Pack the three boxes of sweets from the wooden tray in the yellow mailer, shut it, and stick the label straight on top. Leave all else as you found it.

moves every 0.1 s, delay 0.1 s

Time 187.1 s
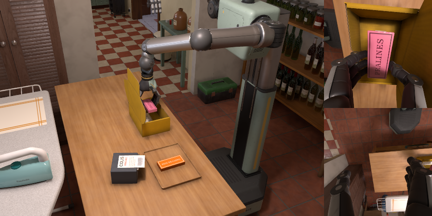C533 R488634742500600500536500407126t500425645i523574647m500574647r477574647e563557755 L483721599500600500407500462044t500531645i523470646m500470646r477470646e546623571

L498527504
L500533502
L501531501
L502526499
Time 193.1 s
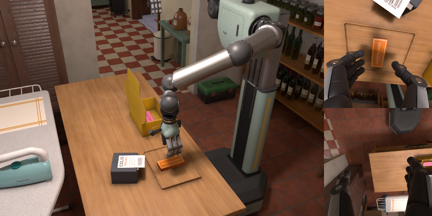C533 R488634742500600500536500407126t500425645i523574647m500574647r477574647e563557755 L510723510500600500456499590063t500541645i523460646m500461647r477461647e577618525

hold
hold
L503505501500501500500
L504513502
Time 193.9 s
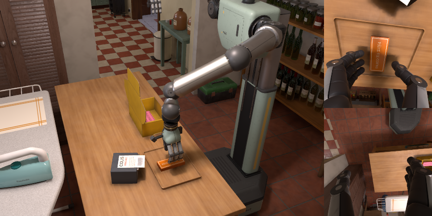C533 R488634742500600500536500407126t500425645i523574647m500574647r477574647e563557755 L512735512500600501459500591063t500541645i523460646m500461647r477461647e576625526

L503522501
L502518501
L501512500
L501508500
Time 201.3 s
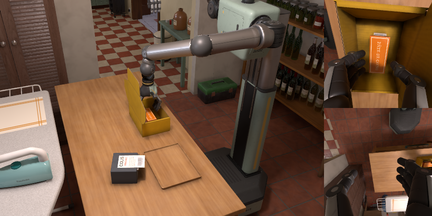C533 R488634742500600500536500407091t500442646i523552647m500552647r477552647e563557755 L485725597498600500407498463060t500539645i523461647m500461647r477461647e547627567

Rt500499500i500499500m500499500r500499500 L513465503496504512500t500513500i500488500m500488500r500488500
Rt500507500i500494500m500494500r500494500 L513472502495505515500t500513500i500488500m500488500r500488500
Rt500500499i500498500m500498500r500498500 L508477501495505517500t500513500i500488500m500488500r500488500e513483478
Rt500504499 L502480499496505517500t500513500i500488500m500488500r500488500e511486483
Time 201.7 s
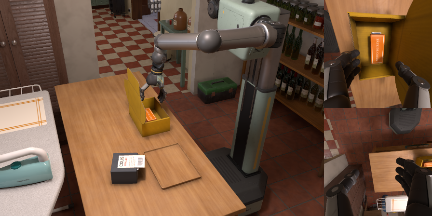C533 R488634742500600500536500407083t500447646i523548647m500548647r477548647e563557755 L489711598478597494408477470087t500553645i523448647m500448647r477448647e553618555

Rt500504500i500498500m500498500r500498500 L500482497496505517500t500512500i500488500m500488500r500488500e511489484
Rt500513500i500494500m500494500r500494500 L499483496496505517500t500513500i500489500m500488500r500488500
Rt500502500i500501500m500501500r500501500 L499483496496505518500t500513500i500489500m500488500r500491500
L499483496496505518500t500508500i500492499m500492499r500492499
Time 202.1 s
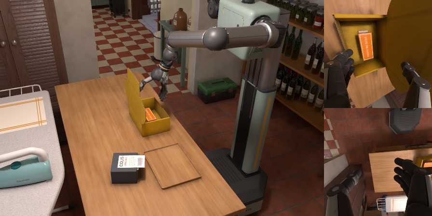C533 R488634742500600500536500407073t500453645i523545647m500545647r477545647e563557755 L487703597453588490415452478116t500567645i523434647m500433647r477433647e558612547

L499482496496505518500
L499483496496504517500t500503500i500498500
Rt500498500 L498483495496504517500
L494482495496505518500
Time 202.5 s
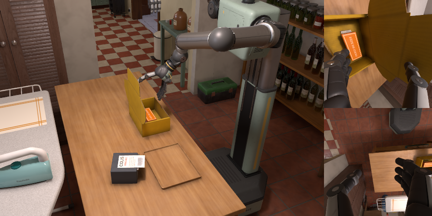C533 R488634742500600500536500407078t500451645i523548647m500548647r477548647e563557755 L486695595431572490429430487126t500574645i523427646m500427646r477428646e562610541

L488480493497506518500e514499484
L483479491498506518500e516495484
L477481489499505518500e513497487
L474485487499504517500
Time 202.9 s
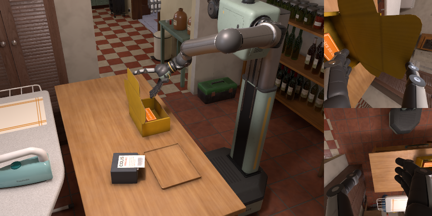C533 R488634742500600500536500407079t500451645i523548647m500548647r477548647e563557754 L477686592412548493453412496126t500575645i523427647m500427646r477427646e569609533

L477491488499504513500e504501496
L482496491500503509500e501509497
L490498495500502505500e500509498
hold
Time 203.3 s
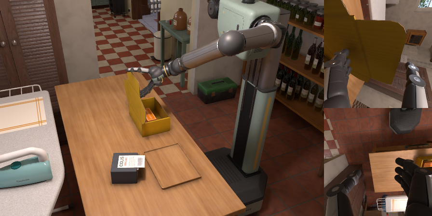C533 R488634742500600500536500407079t500451645i523548647m500548647r477548647e563557755 L469683588406535496465406499126t500575645i523427647m500427646r477427646e570611532

L502499500
hold
hold
hold
R502498499
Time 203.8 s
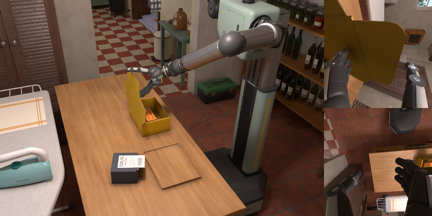C533 R488634742500600500536500407079t500451645i523548647m500548647r477548647e563557755 L469683588406535497465406499126t500575645i523427647m500427646r477427646e570611532

R503498499 L501500500
R503498499
hold
L501499499
hold
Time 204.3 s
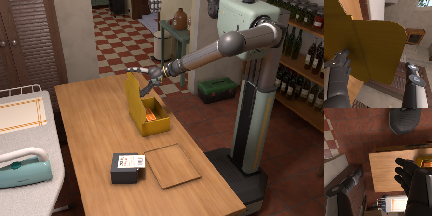C533 R488634742500600500536500407079t500451645i523548647m500548647r477548647e564557755 L469683588406535497465406499126t500575645i523427647m500427646r477427646e570612532

hold
R501501502499499501500
R500505507499497502500
R498510513498495503500
R495515517497492505500
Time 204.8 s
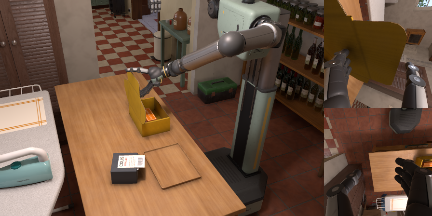C533 R488635743499600499538500408079t500451645i523548647m500548647r477548647e564558756 L469683588406535497465406499126t500575645i523427647m500427646r477427646e570612532

R493521520496490506500
R492526521496489507500
R490532520496487509500
R488540516495484511500
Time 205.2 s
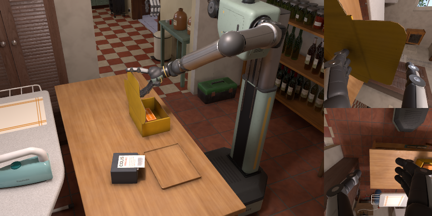C533 R484646753490599492553499415079t500451645i523548647m500548647r477548647e567569769 L469683588406535497465406499126t500575645i523427647m500427646r477427646e570612532

R486545510495483512500
R482550502496481514500e499544527
R479553491496479515500e495551526
R477554478497478516500e490553521
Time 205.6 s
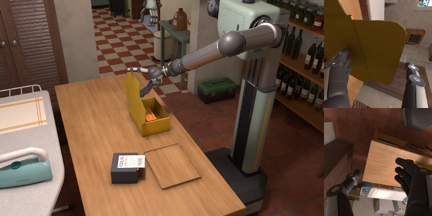C533 R477664756477596482571504430079t500451645i523548647m500548647r477548647e568583778 L469683588406535497465406499126t500575645i523427647m500427646r477427646e570612532

R474553466498478518500e486553516
R473550453498477519500e482554511
R473545440499477520500e476552504
R473539429501477521500e470551498
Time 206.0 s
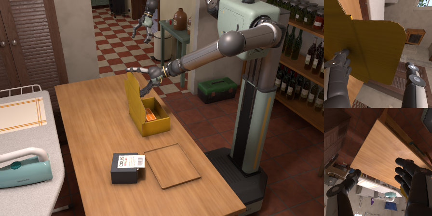C533 R465688742463587468588521457079t500451645i523548647m500548647r477548647e563605785 L469683588406535497465406499126t500575645i523427647m500427646r477427646e570612532

R475528423503478522500e466544492
R478520416504478523500
R483512415504479522500e462534480 Le500501501
R488505415505480522500e461528476
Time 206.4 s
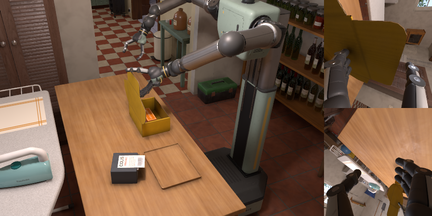C533 R453701709451575456586550490079t500451645i523548647m500548647r477548647e549625782 L469683588406535497465406499126t500575645i523427647m500427646r477427646e570612532

R491496417506481523500e462519474
R497494425507484521500e464513472
R500491432507485520500e466507471
R503490441507487518500e470503472
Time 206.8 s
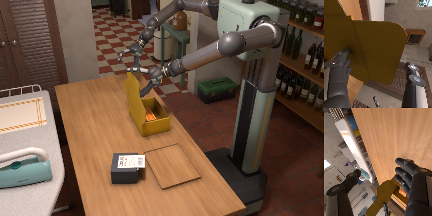C533 R447701670442561446561576520079t500451645i523548647m500548647r477548647e529634768 L469683588406535497465406499126t500575645i523427647m500427646r477427646e570612532

R505488450507489516500e474499474
R506488458507491514500e478497477
R506490466506493512500e482497480
R505492474505494510500e486498483
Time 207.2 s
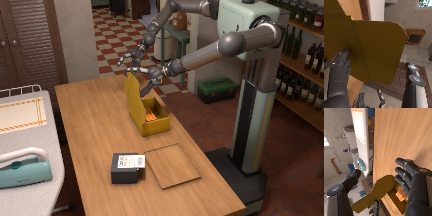C533 R448697651438554443540584536079t500451645i523548647m500548647r477548647e521634760 L469683588406535497465406499126t500575645i523427647m500427646r477427646e570612532

R504493482503496508500e490497488
R504495489502498505500e493498491
R503497495e496499495
hold
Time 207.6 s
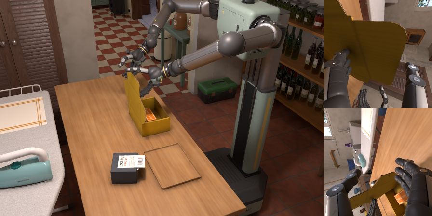C533 R449695643436550442528586543079t500451645i523548647m500548647r477548647e517632755 L469683588406535497465406499126t500575645i523427647m500427646r477427646e570612532

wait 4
R501499500
hold
hold
R501499500 Lm500501500r500501500
L501503500500500501500t500497500i500503500m500505500r500504500
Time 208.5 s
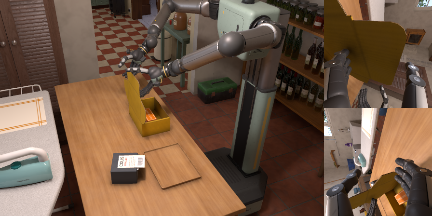C533 R449694643436550442528586543079t500451645i523548647m500548647r477548647e517632755 L469683588406535497465406499126t500575645i523427647m500427646r477428646e570612532

L501508500t500493500i500507500m500508500r500508500e497511501
L502512501500500503500t500490500i500510500m500510500r500510500e497519500
L504513502500500506500t500490499i500511499m500510500r500511500e495522502
L506511504500500509500t500491499i500510499m500511500r500511500e491522508
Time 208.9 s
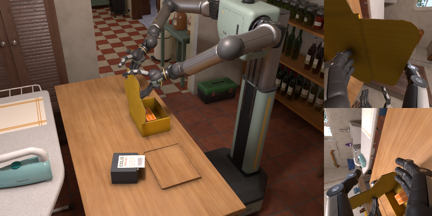C533 R449694643436550442528586543079t500451645i523548647m500548647r477548647e517632755 L469687588405532497468405499113t500567646i523435647m500437647r477437647e570616532

L506507505500500512500t500497500i500510500m500511500r500511500e485522514
L508509505499500514500t500504500i500512500m500511500r500511500e480527522
L509510506499500515500i500507501m500505500r500505500e478534527
L511512506499500512500i500507501m500504500r500504500e485540522
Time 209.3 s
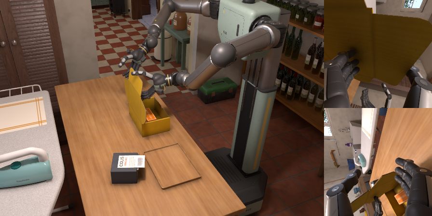C533 R450694643436550442528586543079t500451645i523548647m500548647r477548647e517632755 L472690591401513496487401499107t500575643i523445646m500450647r477450647e562628539

L514514506499500509500i500507501e494542515
L517516505500500503500t500485504i500503500e503534504
L520519505500500496500t500479506i500502500m500503500r500503500e510524494
R501500499 L518521504500500491500m500502500r500502500e515514486
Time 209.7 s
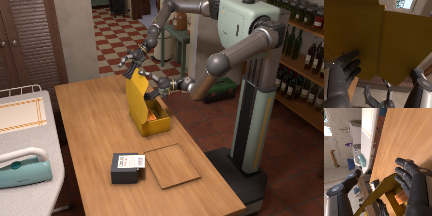C533 R449694643436550442528586543079t500451645i523548647m500548647r477548647e517632755 L479695594400509496491400500109t500578641i523450647m500452647r477452647e563641541

L515521503501500489500e517508483
L510518502501500490500e517508484
L507517501500500493500t500491502i500501500m500501500r500501500e516513488
L503516500500501496500t500488501i500506500m500506500r500506500e515516491
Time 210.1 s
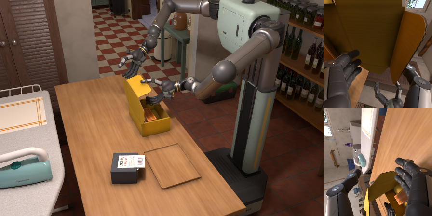C533 R449695643436550442528586543079t500451645i523548647m500548647r477548647e517632755 L483704595403522496478402499093t500564645i523450647m500453646r477453647e569646535

L500516499501501498500t500487501i500507500m500507500r500507500e513520495
L497517498t500486501i500507500m500508500r500508500e512521498
L494517497500500499500t500485500i500507500m500507500r500507500e511521500
L495512497t500491499i500496500m500493500r500493500e509516500
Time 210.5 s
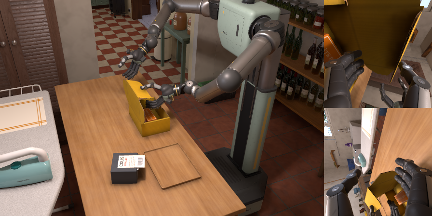C533 R449694643436550442528586543079t500451645i523548647m500548647r477548647e517632755 L482710594403524497476403499079t500557646i523456647m500460646r477460647e573652534

L498508498t500492499i500495500e507511499
L501501499t500493499e505505498
L505494501t500493499
L510482501t500493500
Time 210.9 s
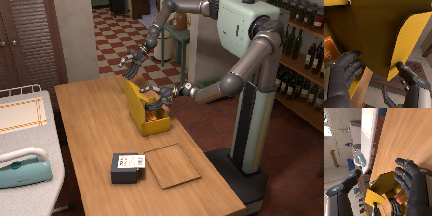C533 R449695643436550442528586543079t500451645i523548647m500548647r477548647e517632755 L481712594403524497476403499081t500551645i523453647m500453647r477453647e576657534

L514473500t500494500
L516467494
L518466487
L522471476t500499500e530486474
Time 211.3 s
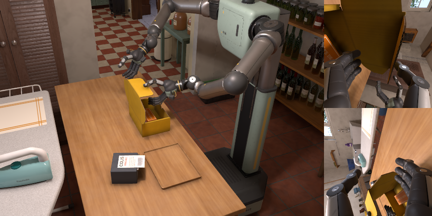C533 R449695643436550442528586543079t500451645i523548647m500548647r477548647e517632755 L487700593403525497475403499077t500546644i523453647m500452647r477452647e579653529

L525478468500500500500t500502500e540487471
L524485460499501497500t500503500
L521491456497502494500t500504500
L518497453496502490500
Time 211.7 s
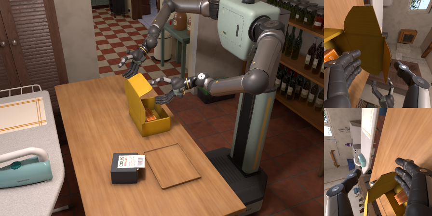C533 R449694642436550442528586543079t500451645i523548647m500548647r477548647e517632755 L496692578404528497472404501078t500547644i523453647m500452646r477452647e595644517

L516500451495502488500
L510501450495502488500e541467488
L504503450495502488500e530473493
L492503454496502490500e511482498
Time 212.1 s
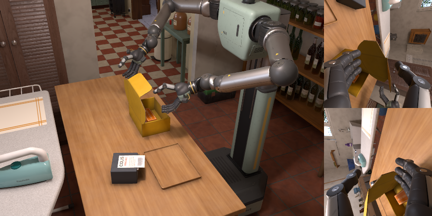C533 R449694642436550442528586543079t500451645i523548647m500548647r477548647e517632755 L501692556409542497458410508080t500549644i523453647m500452646r477452647e616630508

L481504461498502493500e497490500
L477503472499501496500e486493501
L479501483
L487499493
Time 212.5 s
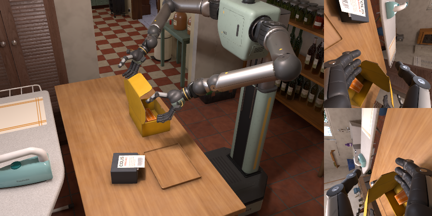C533 R449695642436550442528586543079t500451645i523548647m500548647r477548647e517632755 L492694540413550497450414511080t500549644i523453647m500452646r477452647e616624508

L496499499
hold
hold
hold
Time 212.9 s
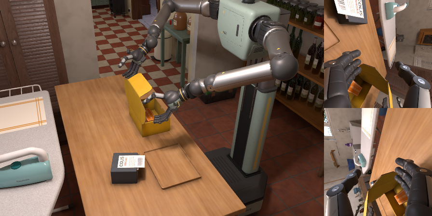C533 R449694642436550442528586543079t500451645i523548647m500548647r477548647e517632755 L491694540413550497450414512080t500549644i523453647m500452646r477452647e615624508

hold
hold
L500499501
hold
hold
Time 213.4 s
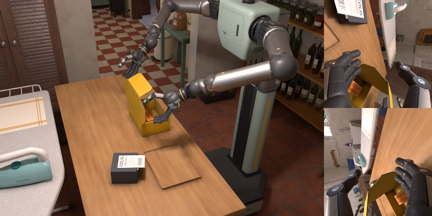C533 R449695642436550442528586543079t500451645i523548647m500548647r477548647e517632755 L490694540413550497450414512080t500549644i523453647m500452646r477452647e615624508

hold
R495500498499503500500 L495500498500496500500
R488502495499508499500 L488502495501492500500
R480504492498513498500 L479504492502487500500
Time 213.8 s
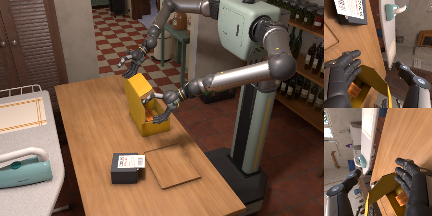C533 R448695642434550444529586542079t500451645i523548647m500548647r477548647e516632754 L489694539414550494450414509080t500549644i523453647m500452646r477452647e614624508

R475505489498516498500 L474505490503484501500
R474505488498516498500 L473504491503483501500
R478504487498515499500 L475503494502485500500
R489501486499510499500 L482500502501490500500
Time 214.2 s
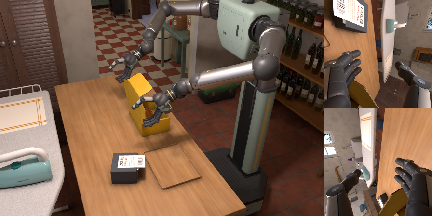C533 R436697637424550458540586531079t500451645i523548647m500548647r477548647e510635743 L477696535417550477450414494080t500549644i523453647m500452646r477452647e600626512

R500500486499504500500 L489500510e478501509
R509499488 L497499515500499500500e485500507
R515500491500501500500 L504498516e492501504
R519499495 L511500517e497501501
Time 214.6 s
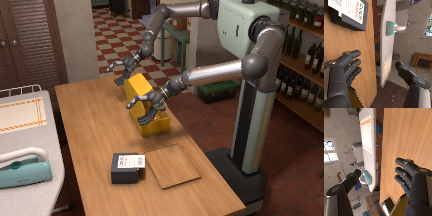C533 R437698632421550464542586528079t500451645i523548647m500548647r477548647e506638735 L474697539418550471450414491080t500549644i523453647m500452646r477452647e591627516

R525500495500499500500 L514501521500501500500
R529502492502495501500 L514502526498504499500
R528505490506493502500r500499500 L513505526495506498500
R526504486509491503500 L509504528492509497500
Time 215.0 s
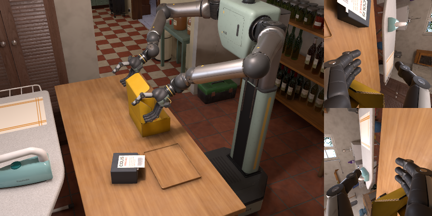C533 R447699630423551461538585536079t500451645i523548647m500548647r477548647e507637736 L480698548418551474448415498080t500549644i523453647m500452646r477452647e592626516

R525502481510488504500e494493487 L505502531490512496500
R522499478510488505500 L500499532489512496500
R520497476509489505500 L497498531490511496500
R515498478507492503500 L495498526493508497500
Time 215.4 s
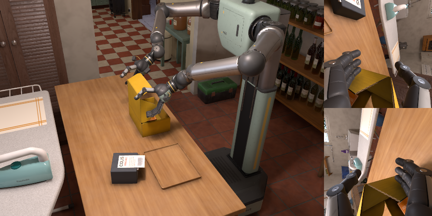C533 R455699622427552456527581552079t500451645i523548647m500548647r477548647e505635732 L480698559417552480444419518080t500549644i523453647m500452646r477452646e588625518

R510498481504496502500r500499500 L493498521496505499500r500501500e481496510
R507498486501498501500 L494498515
R505499491r500498500 L497498509
R503499495 L499499505
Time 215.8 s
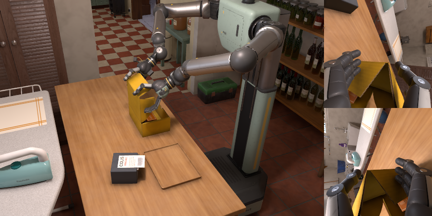C533 R459699615428553455521578558079t500451645i523548647m500548647r477549646e503635725 L478698567417553482444421526080t500549644i523453647m500452646r477450646e581623522

Rr500497500 Lr500503500
Lr500504501
hold
hold
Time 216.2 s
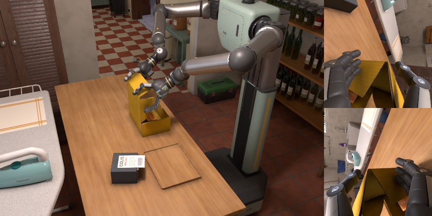C533 R459699614428553455521579558079t500451645i523548647m500548647r477549646e503635724 L477698567417553482444421526080t500549644i523453647m500452646r477451646e581623522

R502501500 L501501502
R503503500r500496501 L502503502r500504500
R504507501 L503507502
R505509501 L504510502
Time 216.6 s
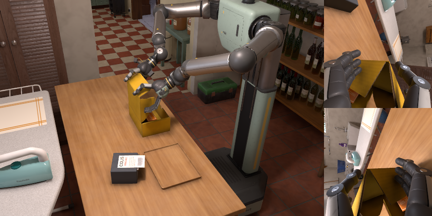C533 R459700615428553455521579558079t500451645i523548647m500548647r477547647e503635724 L478699567417553482444421526080t500550644i523453647m500452646r477453647e580624522

R507510502499500501500 L506510503500500501500
R509509503498500502500r500499500 L509508504500500503500r500501500
R512508505497500504500 L513508506499500506500t500500501
R515508506496500506500r500500499 L515508507498500507500r500500501
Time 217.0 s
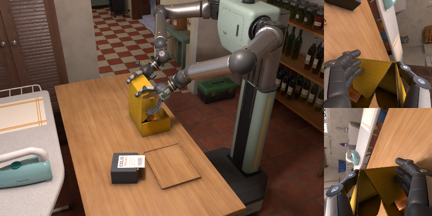C533 R462703616427551454520580557081t500449645i523548647m500548647r477546647e503637724 L481702569416550482447420527081t500550644i523453647m500452646r477454647e581625522

R517511506496500507500t500502500r500501500 L517510508498501508500r500499500e492503506
R517513506497499508500 L517513507497501507500t500497501e488505509
R516514508501497508500t500505500e497502483 L517514505493502504500t500496501e485505510
R515511510505496508500e499507490 L518511503490504502500t500496500e485503512
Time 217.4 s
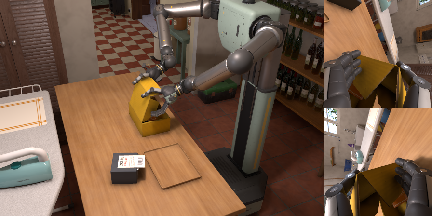C533 R470708618423540451509584554081t500449645i523548647m500548647r477548647e502635720 L488707572411540481455417533082t500551645i523453647m500452646r477453647e577627525

R516509515510495507500t500504500e501507500 L522508502488506498500t500496500e493500504
R517505518514494507500r500500499e502503506 L524505500486506495500e501498499
R518507518515493506500e503504511 L525506500486506493500e507502494
R517510516514493504500e504506514 L524510501488507492500r500499500e511506491
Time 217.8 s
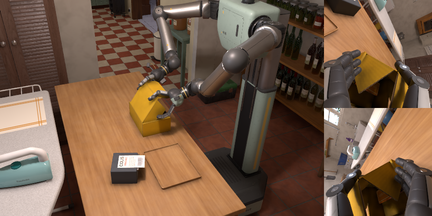C533 R475711624423542451497574567079t500451645i523548647m500548647r477547647e502637721 L496710572411542481455426550079t500549645i523453647m500452646r477453647e575626526

R517514514513495500500e504506514 L522515503491506491500e518515488
R518518511512496497500r500500501 L521518504494504490500e525524484
R517521509509497495500t500500501 L519520505497503490500t500500499e530530484
R515519507506498493500 L516519505500502491500e527528488
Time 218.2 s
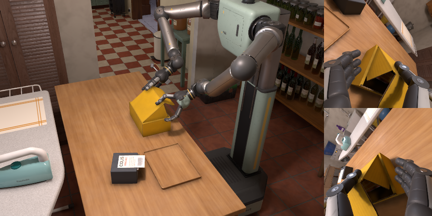C533 R483719630428553455493559580078t500452645i523548647m500548647r477548647e504640727 L506719574417553482448441562079t500548645i523453647m500452646r477452647e585635520

R511511506504500494500 L512511503501500493500e520518492
R506500504502501497500 L507499502502499497500e512506495
R504486502500502497500 L503485502503499498500t500499500e517504493
R503474500498502496500 L502474502504498499500t500500501e523507491
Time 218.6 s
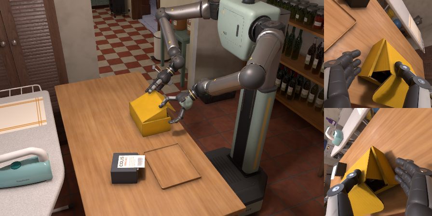C533 R486722631432559457497557582079t500451646i523548647m500548647r477548647e506642731 L509721575421559483444443560079t500549644i523453647m500452646r477452647e591639518

R502472501498503495500t500500499 L502472501505496498500e522516494
R502476502499504494500 L502476501505496497500t500501500e515523499
R501478502500504494500e505518499 L502478499504496497500e503521504
R500479502500504494500t500499500e498511488 L501478498504496497500
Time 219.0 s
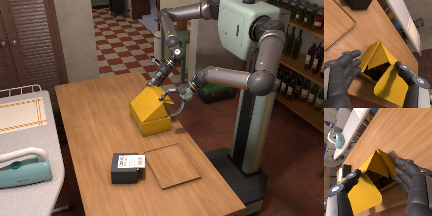C533 R487710631434563458506559580079t500451645i523548647m500548647r477548647e509646738 L510710575424563483439441553080t500549645i523453647m500452646r477452647e600645515

R500478501499505493500e490496477 L500479494505496497500
R500476500499506493500e485482470 L500482490507495498500
R501476499500507493500e484476467 L499491482508496501500e525502492
R501478498500509492500e485470468 L497500472509497504500e551512488
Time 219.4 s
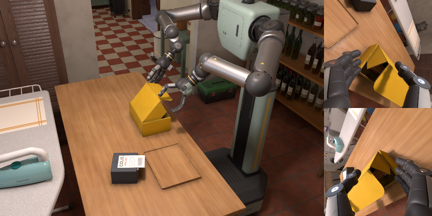C533 R487700632438569462519560578080t500450645i523548647m500548647r477548647e505643727 L509702571427566485435437542080t500550645i523453647m500452646r477452647e602647515

R500479496500510492500e486459471 L497506464509497506500e558512489
R499477496500511491500e489447473 L495509457510497509500e556502491
R498475497499513489500e493446476 L493512452511497511500
R497474497498514488500e498453480 L493512447511497512500
